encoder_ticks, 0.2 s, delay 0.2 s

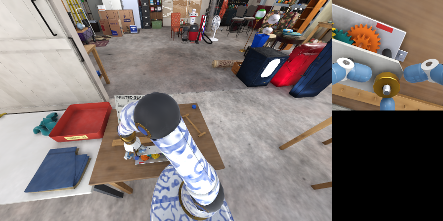R joints -53 26 -5 120 4 33 -36, 320 296 100, 1 1 -100, 17 99 1, 41, tips 0 -29 133, 25 15 132, -25 14 132. Torso joints 594. Base. Camera 19 142 778, 68 -8 -73, -11 -99 0
1442,2346,1988,3416,2099,2423,1643,41,0,-29,133,25,15,132,-25,14,132,594,0,0,2048

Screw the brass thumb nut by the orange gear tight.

1504,2349,2058,3415,2048,2421,1350,42,0,-29,133,25,15,132,-24,15,132,594,0,0,2048
